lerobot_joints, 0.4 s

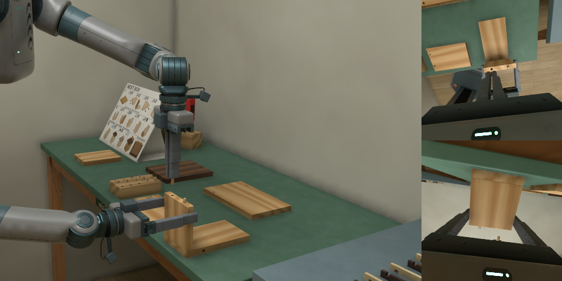R joints -15 18 -13 97 139 -19 54, 541 -170 110, 87 50 -1, -50 87 0, 119. L joints 67 -2 -84 85 66 -94 114, 522 -146 200, 0 0 -100, 48 -88 0, 6. Torso joints 880. Base. Camera 525 -1381 599, 7 97 -25, 100 -7 3
{"right_j1.pos": -14.5, "right_j2.pos": 18.5, "right_j3.pos": -12.5, "right_j4.pos": 96.9, "right_j5.pos": 139.1, "right_j6.pos": -18.8, "right_j7.pos": 53.7, "right_grip.pos": 93, "left_j1.pos": 66.5, "left_j2.pos": -2.5, "left_j3.pos": -84.3, "left_j4.pos": 85.2, "left_j5.pos": 65.8, "left_j6.pos": -94.3, "left_j7.pos": 114.4, "left_grip.pos": 5, "t1.pos": 880.2, "forward.pos": 0.0, "left.pos": 0.0, "turn_left.pos": 0.0}

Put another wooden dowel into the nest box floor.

{"right_j1.pos": -14.5, "right_j2.pos": 18.5, "right_j3.pos": -12.5, "right_j4.pos": 97.0, "right_j5.pos": 139.0, "right_j6.pos": -18.7, "right_j7.pos": 53.6, "right_grip.pos": 85, "left_j1.pos": 66.5, "left_j2.pos": -2.2, "left_j3.pos": -84.3, "left_j4.pos": 85.6, "left_j5.pos": 65.8, "left_j6.pos": -94.3, "left_j7.pos": 114.5, "left_grip.pos": 0, "t1.pos": 880.3, "forward.pos": 0.0, "left.pos": 0.0, "turn_left.pos": 0.0}
